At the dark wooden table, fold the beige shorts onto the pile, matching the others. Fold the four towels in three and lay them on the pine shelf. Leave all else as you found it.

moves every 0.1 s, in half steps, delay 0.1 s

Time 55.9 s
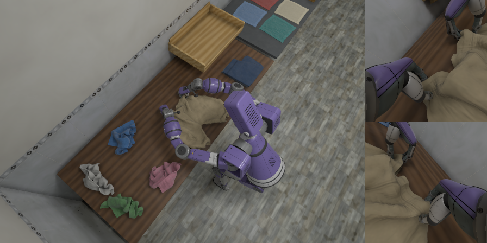C566 R508890481500600500401500514017t515525625i521557626m504558625r488553622e605849472 L473890443500600500540500408012t515470625i521441625m504444625r488443622e507843351

Rt500509500i500493500m500495500r500494500 Lt500494500i500505500m500505500r500505500
Rt500503499i500492498m500495500 Lt500494500i500505500m500505500r500505500
Ri500492498m500494500 Lt500494500i500506500m500505500r500505500
Ri500496499m500494500 Lt500493500i500506500m500506500r500505500
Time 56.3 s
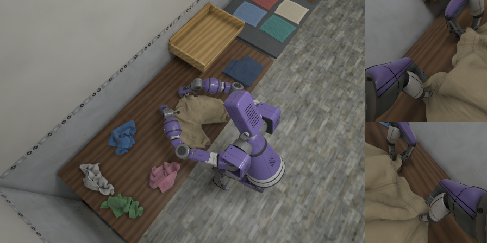C566 R508890481500600500401500514011t514526626i521551626m504553626r488548622e605849472 L473890443500600500540500408003t515466625i521445626m504449626r488448622e507843351

Rt501507499i500498499m500496499 Lt500491499i500507499r500504500
R501506502t502518496i499491497m500498498 Lt501489497i499506498m501504498
Rt503529491i498484493m500496496 Lt502476491i498513495m501508496
Rt505537485i497479490m501493495 Lt504465485i497519492m502511494
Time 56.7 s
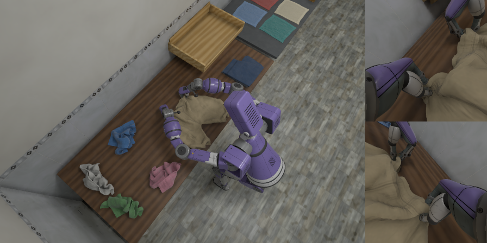C566 R508890481500600500401500514001t514532624i521548625m504549624r488547622e605849472 L473890443500600500540500408000t515464626i521449626m503450627r487452622e507842351

Rt505531487m501493496 Lt504463482i498521490m502512493
hold
Rt505529487 Li497519491
Rt505530487m500492496
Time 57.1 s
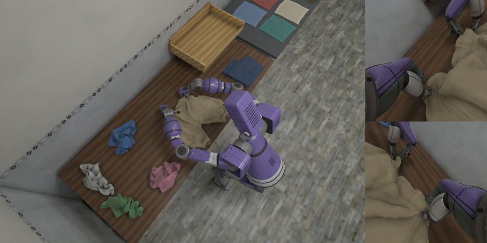C566 R508890481500600500401500514000t514535623i522548625m505549624r488547622e606849472 L473890443500600500540500408000t515463626i521450626m502452626r488453622e506842350

Ri497481491
R500502500 L499500498t504464483
R501486502500506500500t505530487m501491496 L500486497500498500500
R504468505500510500500 L499468496500494500500
R504458505500510500500 L501458494500490500500m503510495
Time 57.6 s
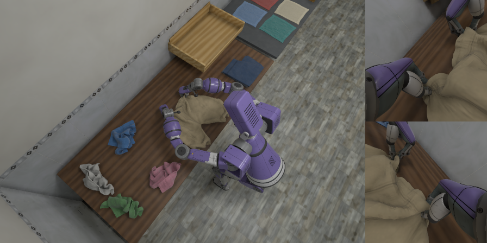C566 R508887481500600500402500517000t514535624i521548625m507548625r488547622e606847473 L473887443500600500542500409000t515462625i522450626m502452625r488453622e506841349

R507456502500512500500 L504456492500490500500
R516444500501514504500m498491495 L509444480504488502500e488474472
R527430499502516506500 L514432469507484505500e486468453
R533428497503516508500 L518426465507484505500
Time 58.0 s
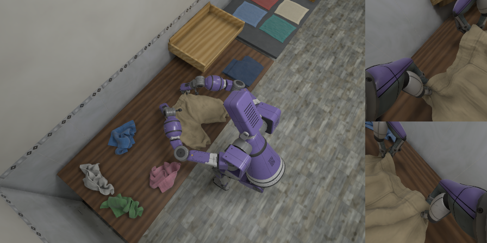C566 R510877482498600501403498526000t513535624i521548625m506548625r488547622e608844475 L474877439499600502549502413000t515462625i522450626m502453626r488453622e504837346

R533426497502516509500 L518426465507484505500
R533428497502516509500 L517430466507484505500
R532428495503518508500 L515428465508484504500
R532426495503518508500 L517426464508482504500
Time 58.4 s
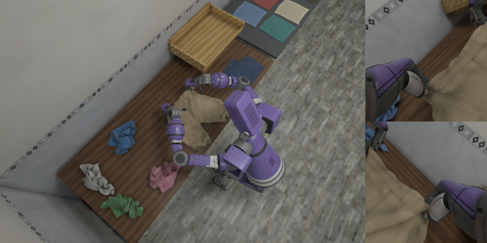C566 R518860481491600504408490538000t513535624i521548625m506548625r488547622e615839479 L478860432494600507559510420000t515462625i522450626m502453626r488453622e502832336

R532426495503516508500 L517424466507482505500
R526422494506514511500 L516424475508486507500e499466483
R521418494508512514500 L514420482512488511500e499464480
R518416491510510515500 L513416484511490514500
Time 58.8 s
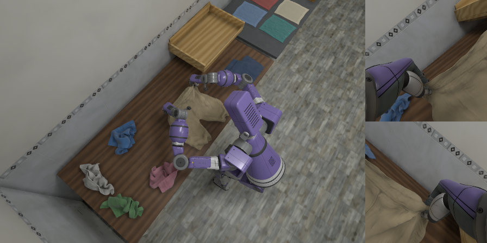C566 R524841480483598510415480549000t513535624i521548625m506548625r488547622e619832481 L482841425486598515568520430000t515462625i522450626m502452626r488453622e502823329

R517416489510510515500 L514416486511490514500
R518414491511512517500 L514414486514488514500
R518418491510512515500 L513418484514488514500m503510494
R518416491510512515500 L513416484513490513500
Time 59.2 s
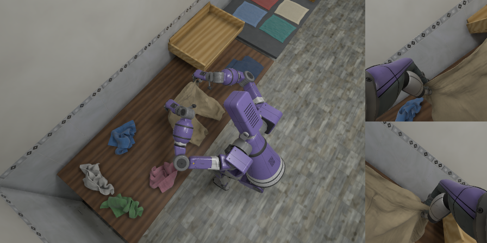C566 R527825478473594519422467553000t513535624i521548625m505548625r488547622e619827482 L484825423475594522571533438000t515462625i522450626m502452626r488453622e502819328

R515418490510510515500 L511418488511490514500e505462503
R506420498511506514500 L503420495511494514500e505464503
R498418504512502516500 L497420500512498516500e505472506
R495418507512500516500 L492420503512500516500e505472503
